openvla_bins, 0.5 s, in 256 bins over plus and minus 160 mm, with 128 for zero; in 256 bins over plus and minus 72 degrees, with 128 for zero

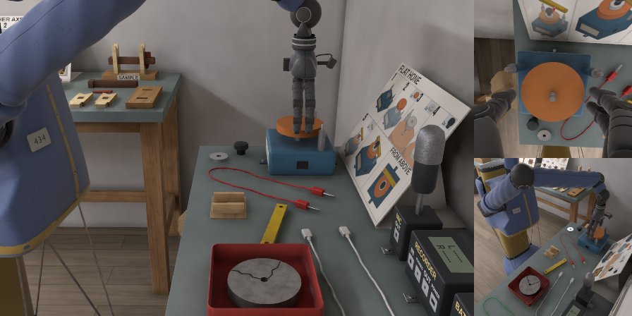R 167 -111 1291, 0 92 39, -2 39 -92, 133, tips 0 -80 177, 15 76 178, -15 76 178. Base. Camera 538, 0 -92 -39

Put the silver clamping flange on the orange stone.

128 120 124 127 128 128 220 128 129 128 128 128 128 128 128 128 128 128 128
